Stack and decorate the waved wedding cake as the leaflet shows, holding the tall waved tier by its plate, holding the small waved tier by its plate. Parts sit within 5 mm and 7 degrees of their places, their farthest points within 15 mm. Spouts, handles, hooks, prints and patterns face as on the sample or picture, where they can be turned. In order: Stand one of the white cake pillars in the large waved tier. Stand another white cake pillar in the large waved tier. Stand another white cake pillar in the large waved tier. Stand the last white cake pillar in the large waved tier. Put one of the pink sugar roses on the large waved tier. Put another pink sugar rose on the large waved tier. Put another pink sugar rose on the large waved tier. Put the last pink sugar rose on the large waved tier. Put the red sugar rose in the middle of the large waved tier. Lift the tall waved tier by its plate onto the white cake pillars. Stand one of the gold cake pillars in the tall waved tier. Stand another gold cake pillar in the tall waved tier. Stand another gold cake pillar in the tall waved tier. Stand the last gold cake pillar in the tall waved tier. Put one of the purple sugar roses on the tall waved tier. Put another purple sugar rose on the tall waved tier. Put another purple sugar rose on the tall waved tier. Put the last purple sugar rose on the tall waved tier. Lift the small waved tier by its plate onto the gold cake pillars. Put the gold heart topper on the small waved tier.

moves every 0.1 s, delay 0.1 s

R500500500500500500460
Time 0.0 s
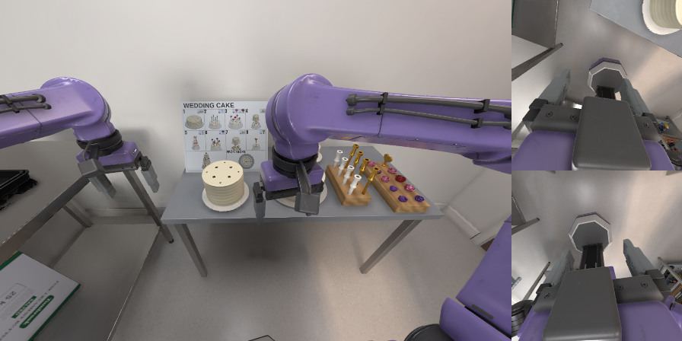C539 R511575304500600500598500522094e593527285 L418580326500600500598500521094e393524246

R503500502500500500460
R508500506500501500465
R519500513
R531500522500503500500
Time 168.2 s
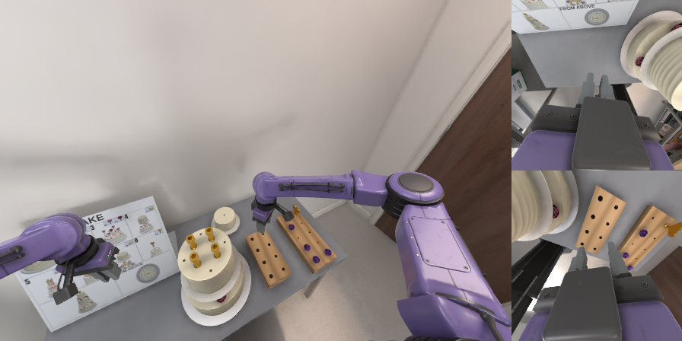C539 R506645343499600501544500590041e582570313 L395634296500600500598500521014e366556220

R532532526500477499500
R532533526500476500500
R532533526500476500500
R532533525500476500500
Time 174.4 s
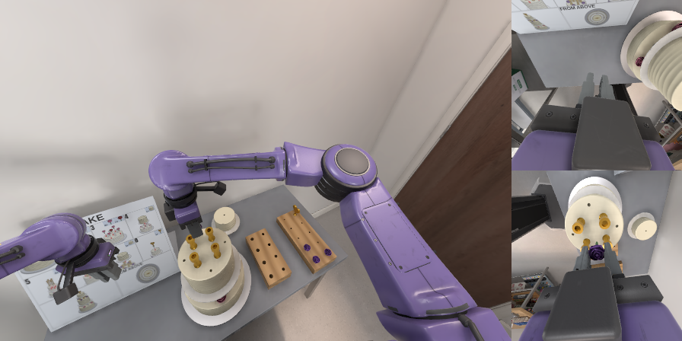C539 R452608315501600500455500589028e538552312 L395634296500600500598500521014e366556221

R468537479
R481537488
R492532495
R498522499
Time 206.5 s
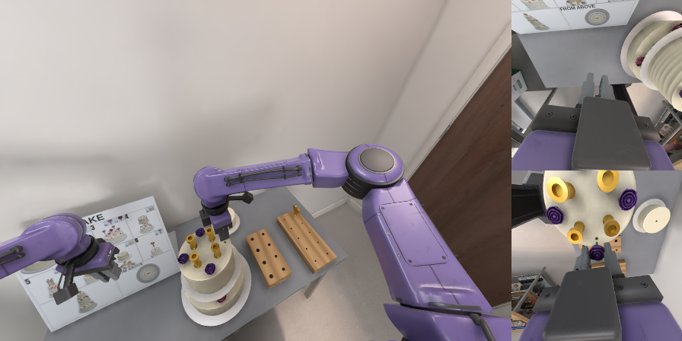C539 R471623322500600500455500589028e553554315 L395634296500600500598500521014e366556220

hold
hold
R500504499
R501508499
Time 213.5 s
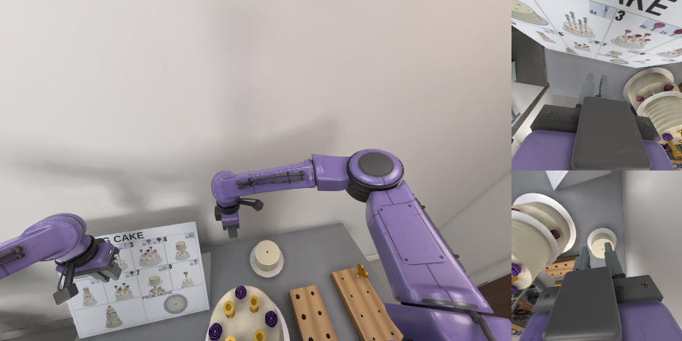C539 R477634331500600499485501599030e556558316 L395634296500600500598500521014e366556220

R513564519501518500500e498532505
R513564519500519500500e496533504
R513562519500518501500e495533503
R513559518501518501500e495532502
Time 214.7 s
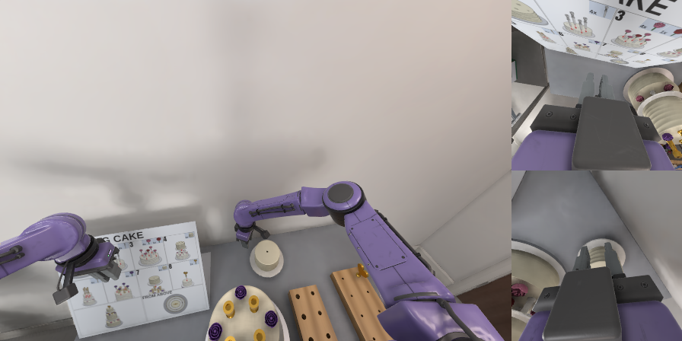C539 R487682346500600500534499594030e553582318 L395634296500600500598500521014e366556220

R500505500
R500511500
R500524500
R500534500
R500540500e491529494
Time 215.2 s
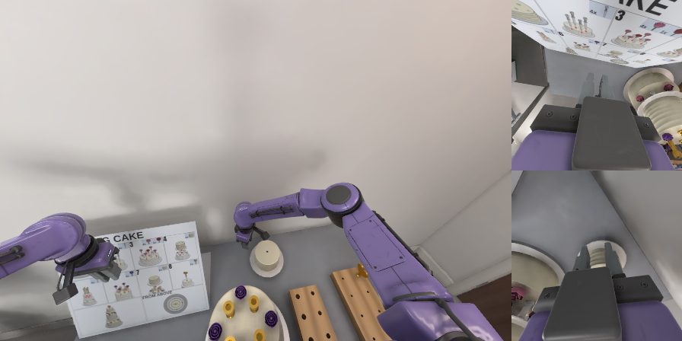C539 R487685346500600500533499594030e551584318 L395634296500600500598500521014e366556220

R500540499e490530493
R500535499500500501500
R500528500
R500521500
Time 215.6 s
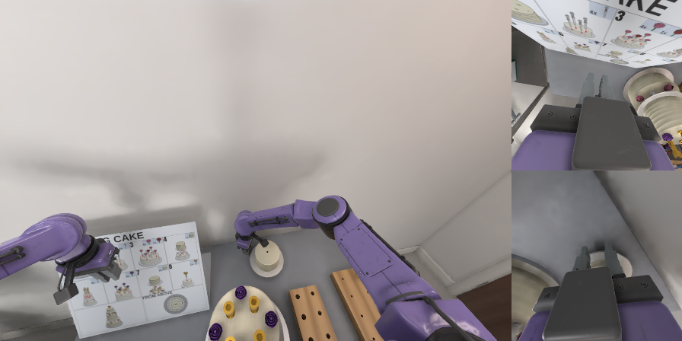C539 R487699345500600500533500594030e548594316 L395635296500600500598500521014e366556220

R500516500500500500500
R500510500
R500505500
R503501499
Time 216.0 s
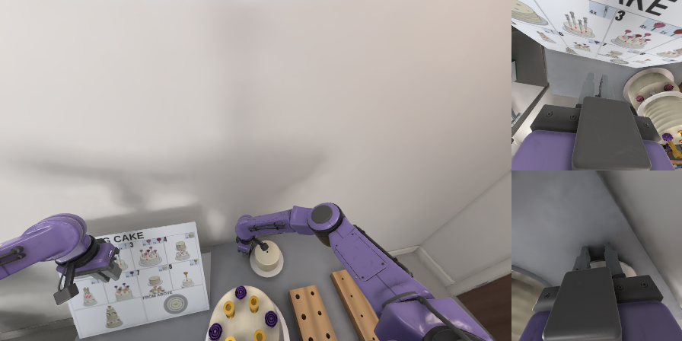C539 R487705345500600500533500594030e545599314 L395635296500600500598500521014e366556220

R505500498
R509500497
R512500496
R517500494
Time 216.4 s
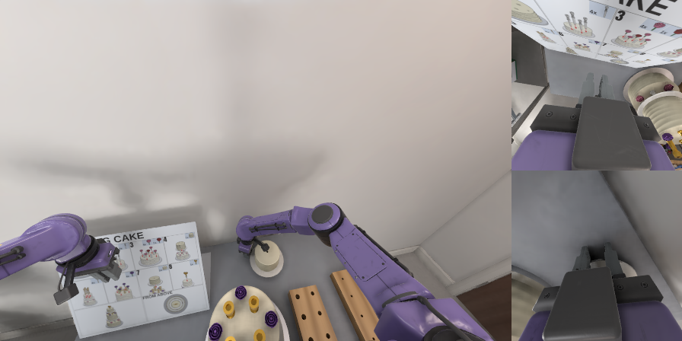C539 R488705345500600500533500594030e547598315 L395635296500600500598500521014e366556221

R521500493
R524500492
R525500491e523493503
R525500491e523494502
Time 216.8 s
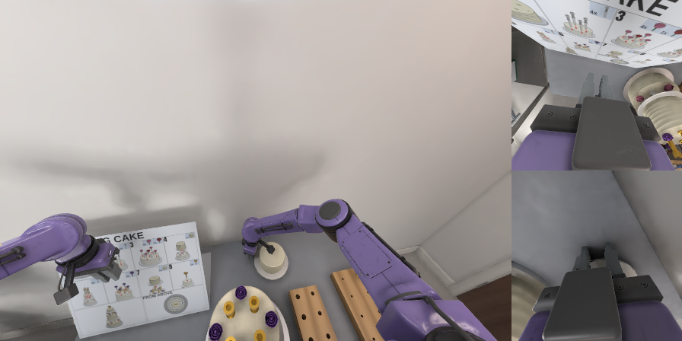C539 R494705343500600500533500594030e552596316 L395635296500600500598500521014e366556220

R523499492e522495501
R518500493e517495500
R513500495
R507500497
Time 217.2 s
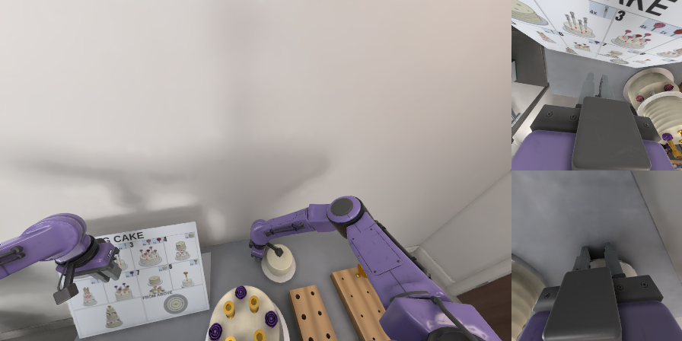C539 R502705340500600500533500594030e559593316 L395634296500600500598500521014e366556220

R503500499
R498500501
R494500503
R493499502
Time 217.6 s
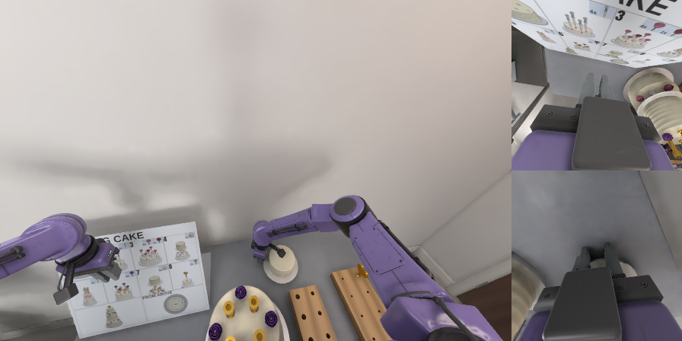C539 R504705340500600500533500594030e561593316 L395634296500600500598500521014e366556220

hold
hold
hold
hold
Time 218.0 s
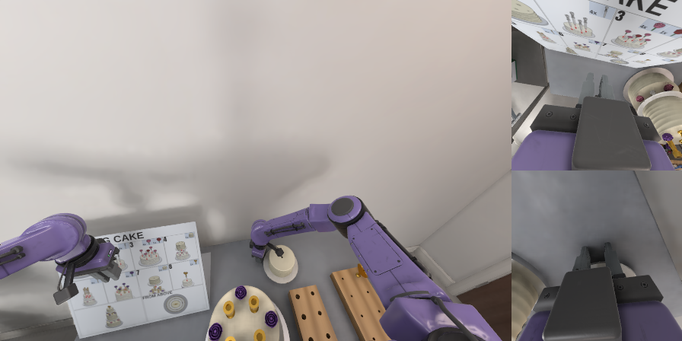C539 R502705340500600500533500594030e559593316 L395634296500600500598500521014e366556220

R500494500 L503500501500502500497
R500486500 L506500502501505499500
R501471501 L512501504502510498500
R502459500500501501500 L518501505503515497500
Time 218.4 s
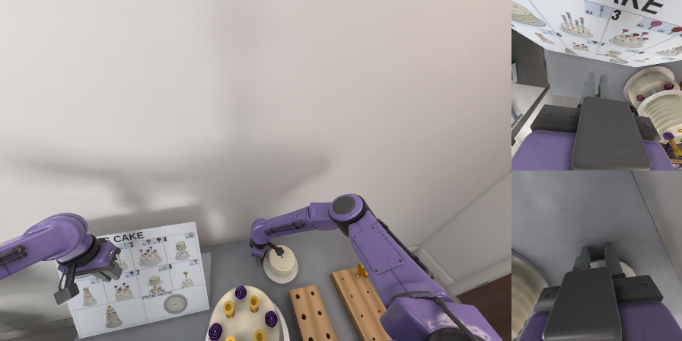C539 R502702340500600500533500594030e559592317 L396634296501600501598499518011e366555221

R506453499499504503500e527468501 L523501506503518496500
R512454499497508507481e539474497 L526501507504521495500
R519458499495512510500 L528501508504522494500
R524462499494515512500 L529502508504522494500
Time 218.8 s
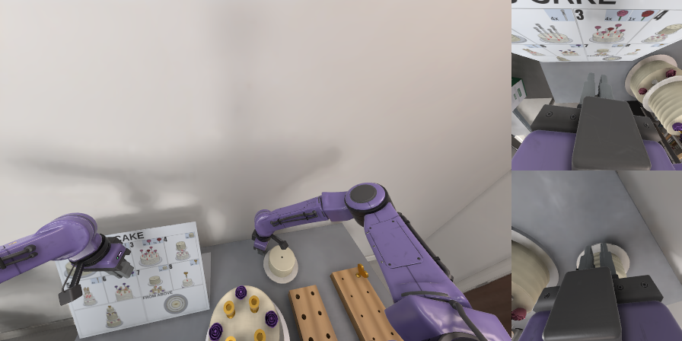C539 R504687340495600499538503592011e567582317 L404635298506600504600494497011e366555224

R526466498493516513500 L529502508504522495500
R527470498493516514500 L528502507505522495500
R527476498492516514500 L528501507505522495500
R526481498491516513500 L527501507505522495500e502502514
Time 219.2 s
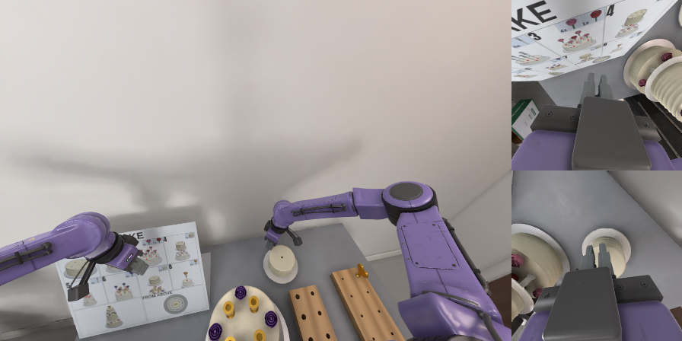C539 R513676339479598494553517583011e585576312 L414636301513599506595489470011e367554228

R525486498490516513500 L527501508504522495500e502502516
R524490499489515513500 L527502508504522495500
R524494499489515512500 L527502508506522495500
R525496499489515512500 L528501508508521495500
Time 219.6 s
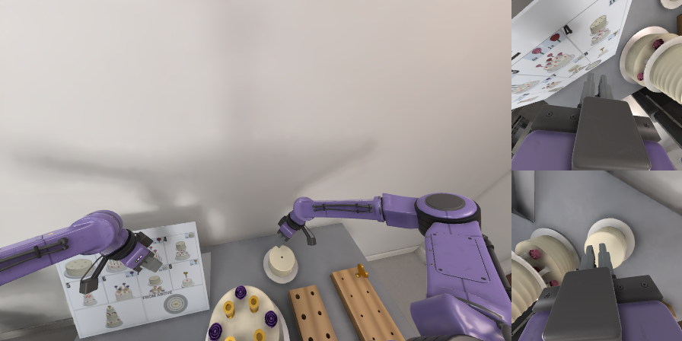C539 R520671339465593489563532571011e599577304 L422636303520598506585486449011e368554234

R525498498489515512500 L528501508509521496500
R525499498489515513500 L527501507509521496500
R526503499488514512500 L527501508509521496500
R527506499487513512500 L527501508509521496500
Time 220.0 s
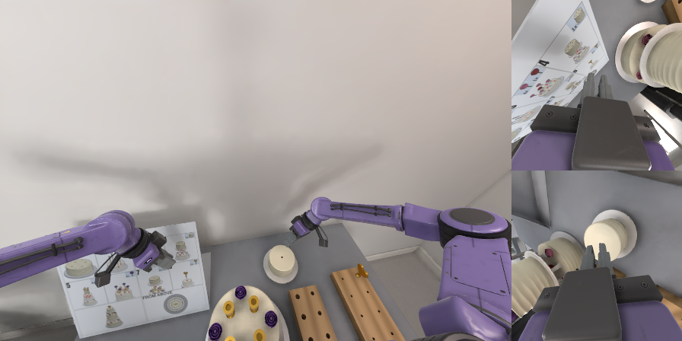C539 R530670338447584485568552552011e608580296 L432637306527596510566489426011e369555239

R527511499486513512500 L528501508509521496500
R527514499486512512500 L528501508509521496500
R525517499486512511500 L528501508509521496500
R522516499487510510500 L527501507509520496500e504508515
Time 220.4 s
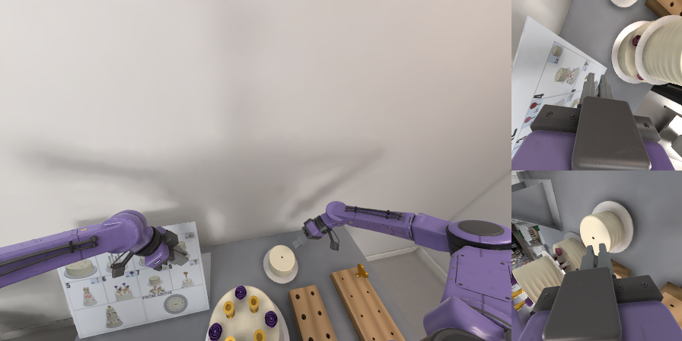C539 R539674338434573481566568532011e612584291 L442637309534593512545495411011e370555244

R516514499490508507500 L527501507510520496500e504509515
R510511499494505504500 L527501507510521496500e504510515
R505506500 L527501507510521496500
R502503499499501501500 L527501507510520497500
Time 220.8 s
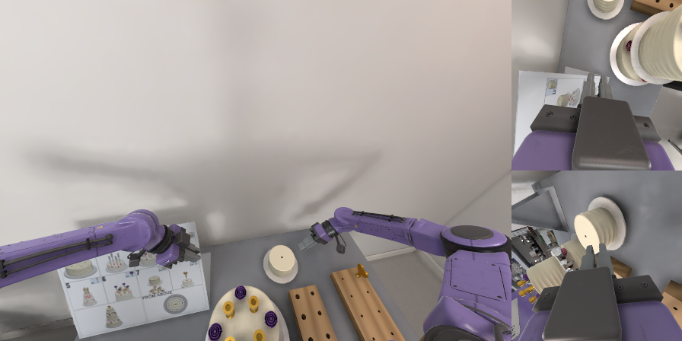C539 R544678338427565480562576518011e611588291 L450637311540591513525503403011e372557249

R501501500 L527501508512519497500
L527501508513519497500
L527501508514519497500
L527501508514518497500
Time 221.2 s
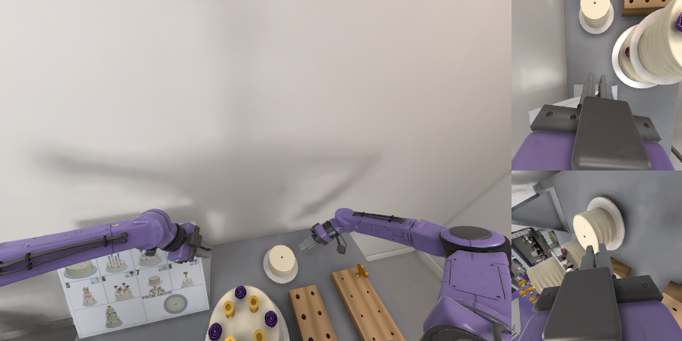C539 R545679338426564480562577517011e611588291 L460638314547587515499517401011e374560255

L527501508514518498500
L527501508514518498500
L527501507514518498500e508513515
L526502507514518497500
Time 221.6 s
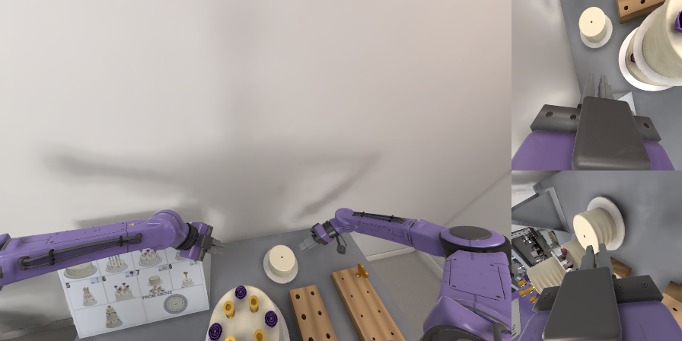C539 R545679338426564480562577517011e611588291 L470638317553583517478533408011e377562260

L525503507514518497500
L524505506514518497500
L523506506514518497500
L523510505514518497500
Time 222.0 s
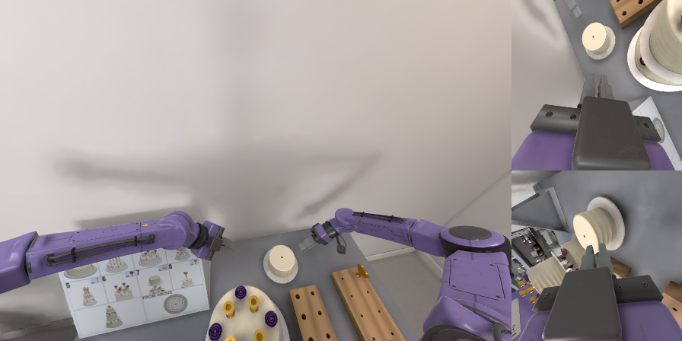C539 R545679338426564480562577517011e611588291 L478640319559578518461548421011e380567265

L526516507515518498500
L530526508516517498500
L532538509516516498500e521532521
L531549509517515498500e523542519
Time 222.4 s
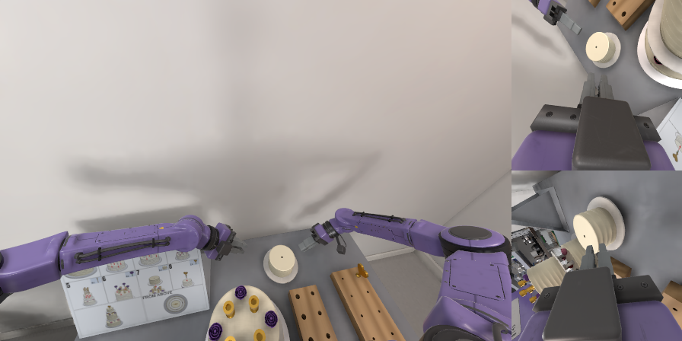C539 R545679338426564480562577517011e611588291 L488646322565573518448561441011e384574271

L529556508517515498500
L527559508517515498500
L525557507517514498500
L522553506515513499500
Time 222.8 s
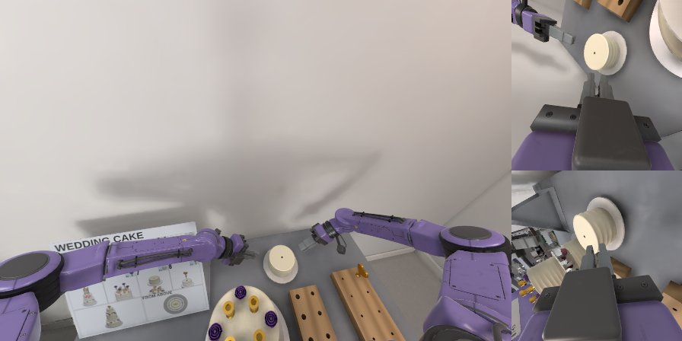C539 R545679338426564480562577517011e611588291 L497662324570569520441571461011e392588276

L517542505512510499500
L511529503508507499500
L506516502
L501507501502501500500
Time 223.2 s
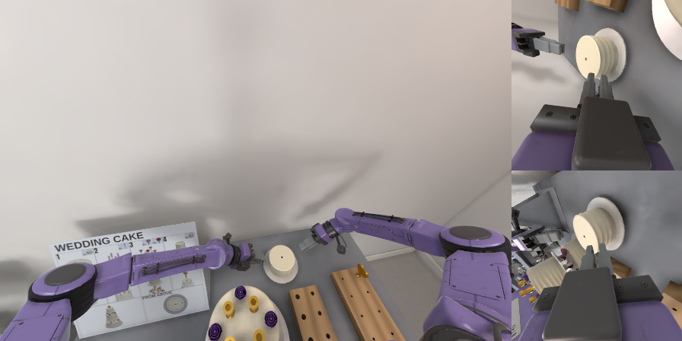C539 R545679338426564480562577517011e611588291 L504678326574564520438576481011e399603277

hold
hold
hold
R499505500 L501500499500499502500e502496503
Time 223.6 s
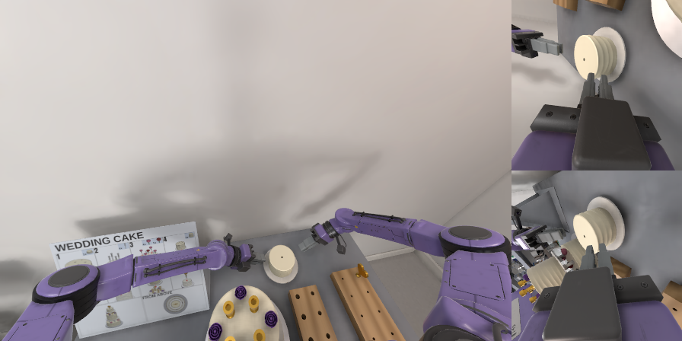C539 R545679338426564480562577517011e611588291 L504679326574564520438577483011e400604277

R498513500500499500500 L502501498499498503500e504489507
R497526500500498500500 L503506496499496506500
R496538500500497500500e481524513 L503513496498495507500
R496543500500496500500e478528513 L504528497498496506500e520495512
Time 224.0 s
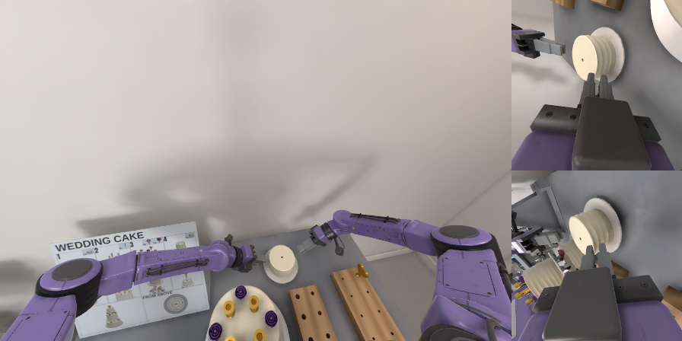C539 R544684338426564478561577518011e610590293 L505680326570568522435574480011e401601279

R496542500500496499500 L504540499
R497534500 L503544501
R498527500 L502540501
R499521500 L501532501
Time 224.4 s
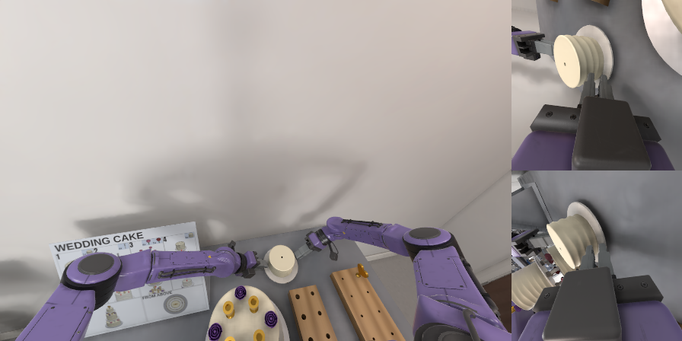C539 R543696338427564475561577520011e601600297 L506691325567571522433571477011e409602282

R499516499 L501526500
R500510500 L500520501
L500516501
R500501500 L500510501
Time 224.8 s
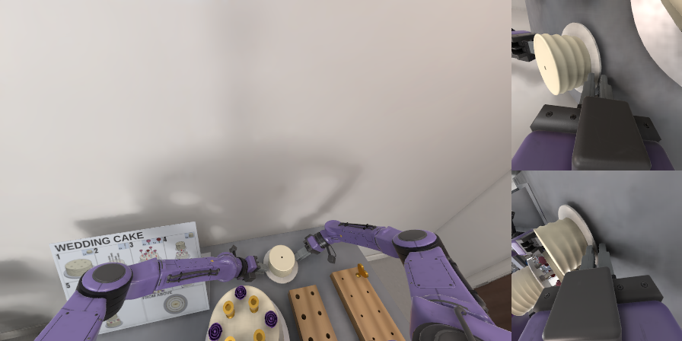C539 R543703338428564475561577520011e598604298 L506701325567571522433571477011e412610280

hold
hold
hold
R497501499 L502501502
R495501499 L505501502
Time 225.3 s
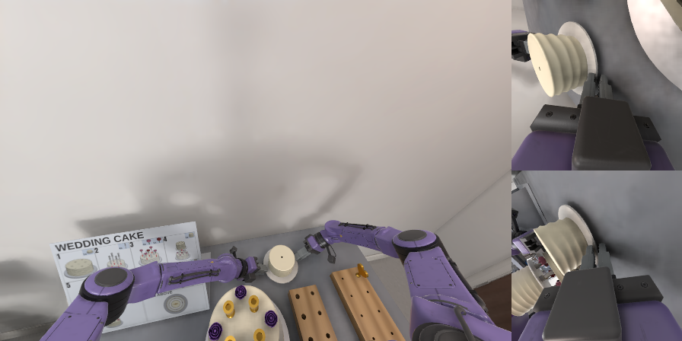C539 R543703338428564476561576521010e598604299 L506703326567571523433571477011e413613279

R492501498 L507501503
R492501498 L509501503
R493500498 L506500503
R495499499 L504499502
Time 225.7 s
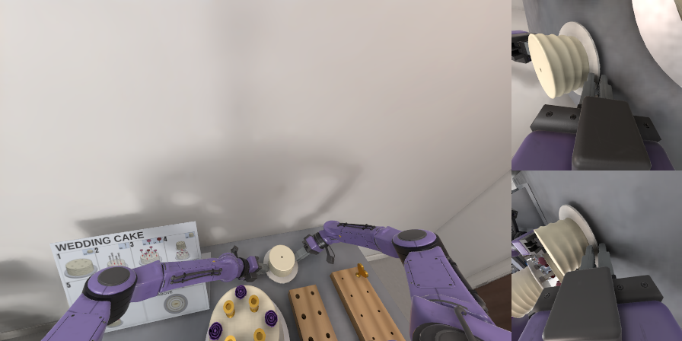C539 R541703338428565476561576521011e598604299 L508703326567571523433571477011e415613280

R495497499 L504497501
R495494499 L504494501
R496490499 L504489501
R497486499 L503485501501500499500
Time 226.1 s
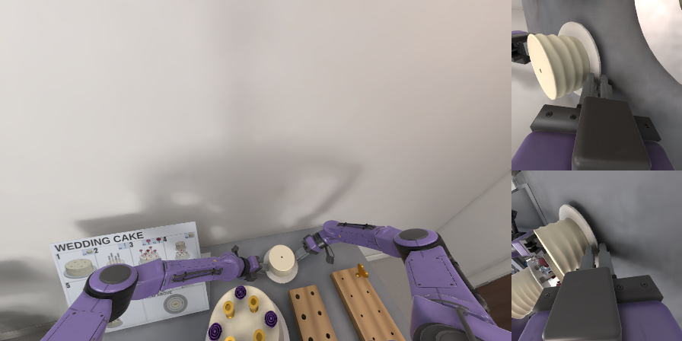C539 R541702337428565476562576520012e598603298 L508703326566571522432570477012e415611280

R497486498 L503485500
R497488498 L503487500
hold
hold
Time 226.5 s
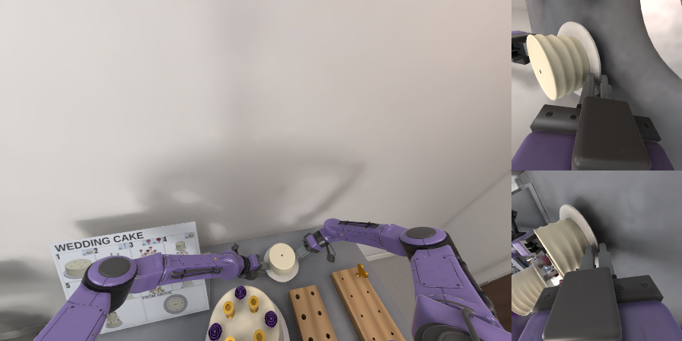C539 R541698337428565476562576520012e601600298 L508699326566571523432570477012e415606283

hold
R497495499 L503493500
R497490499 L503489500e498494502
R497481499 L503480500e493490502
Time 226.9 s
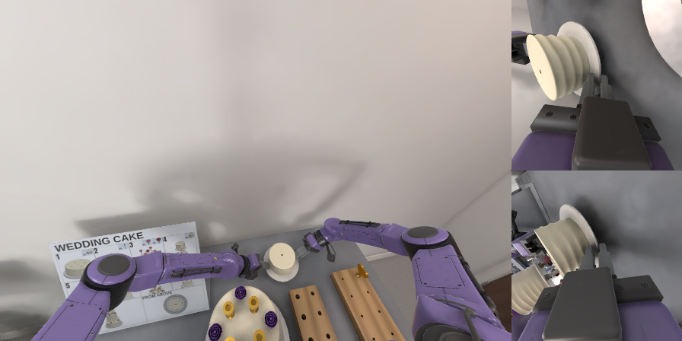C539 R541698337428565476562576520012e601599298 L508698326566571522432570477012e415605283

R497473498 L503472500e489487502
R497462499 L503461500e485481502
R497454498 L503453500e482477501
R497448499 L503447500e482473501
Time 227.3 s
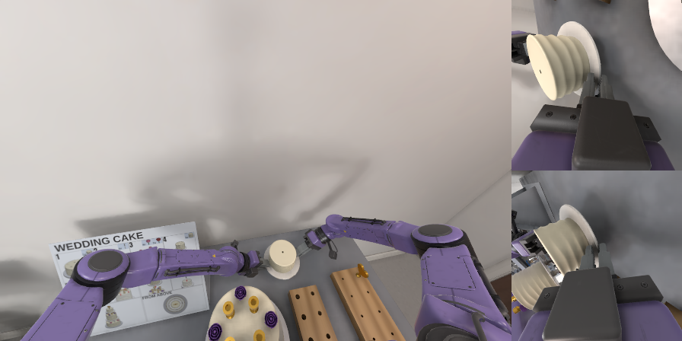C539 R541692337428565476562576520012e605594296 L508692326566571523432570477012e412601284

R497446498 L503445500e483471501
R497445499 L503444500e485469501
R497445499 L503444500e487467501
R497445499 L503443500e488466500
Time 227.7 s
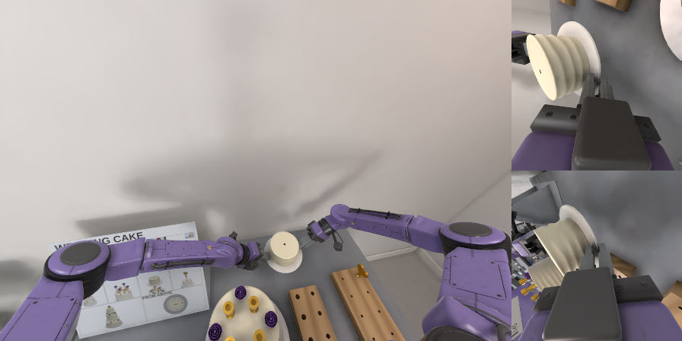C539 R541673337428565476562576521012e611586291 L508674326566572523432570477012e406591284

R497445498 L503443500e490468499
R497444498 L503443499e491468498
R497444498e508490490 L502444499e491469497
R497444498e510492484 L502444499e493470496
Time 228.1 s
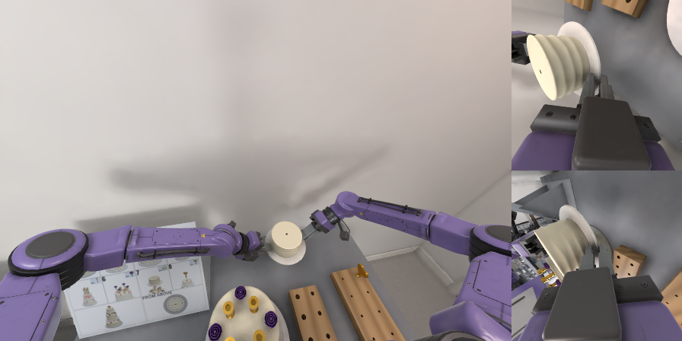C539 R541655337428565476562576520012e616580285 L508655326566572523432570477012e402580284

R497445498 L502444500e494470495
R498445499 L503444500e493473494
R498447499 L503446500
R497453499 L502452500
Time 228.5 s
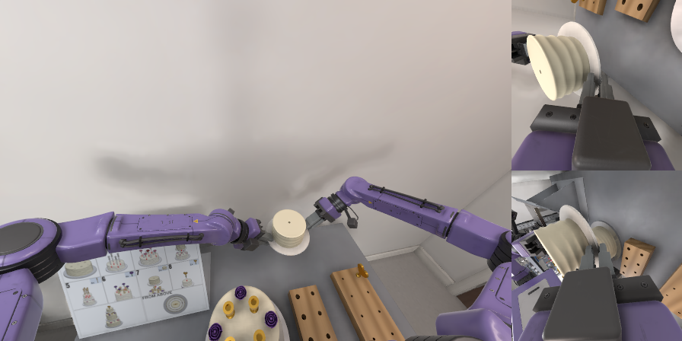C539 R541639337428565476562576520012e620577280 L508639326566572523432570477012e399570282

R497461498 L502460500
R497471498 L502470500
R497480498 L502479500
R497489498
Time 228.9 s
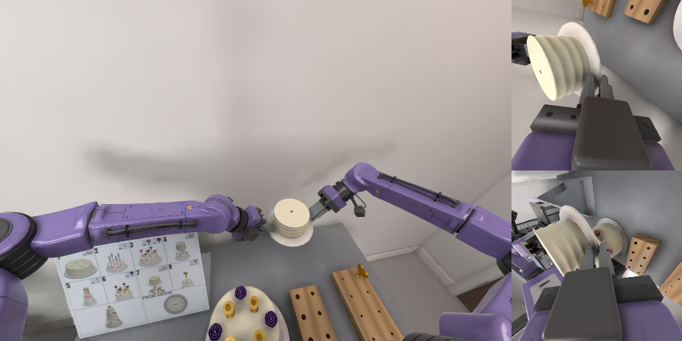C539 R541623337428565476562576520012e621575278 L508624326566571523432570477012e398563280

R497494499
hold
hold
hold
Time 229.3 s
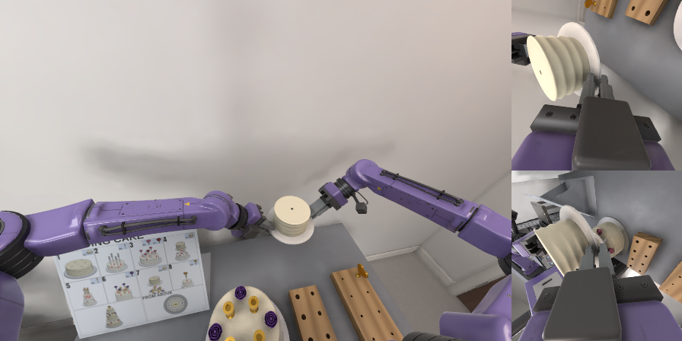C539 R541621337428565476562576520012e621575278 L508622326566571522432570477012e398562280

B499500500
B492500501
L502497500 B479500503
B464500507
